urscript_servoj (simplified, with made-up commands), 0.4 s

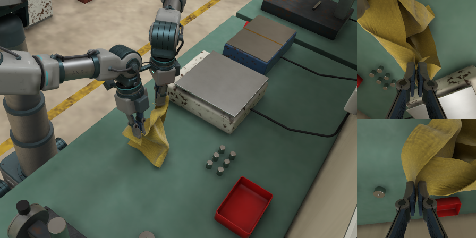R joints 88 13 -103 87 74 -72 -96, 533 7 179, 25 1 -97, 9 100 3, 3. L joints 76 31 -81 93 76 -92 -62, 513 124 202, 3 0 -100, -84 54 -2, 2. Torso joints 509. Base. Camera 946 -525 941, -34 61 -72, 81 58 11
right: servoj([1.5429, 0.2347, -1.8057, 1.5242, 1.2988, -1.2599, -1.6793])
right: rq_move(248)
left: servoj([1.3250, 0.5448, -1.4095, 1.6294, 1.3307, -1.6019, -1.0819])
left: rq_move(249)
set_torso([0.509])
set_base([0.000, 0.000, 0.0000])

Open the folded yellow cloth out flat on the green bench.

right: servoj([1.6308, 0.2733, -1.8145, 1.5902, 1.2688, -1.2611, -1.6951])
right: rq_move(255)
left: servoj([1.4007, 0.5194, -1.4086, 1.6163, 1.3243, -1.6202, -1.3488])
left: rq_move(255)
set_base([0.000, 0.000, -0.0001])
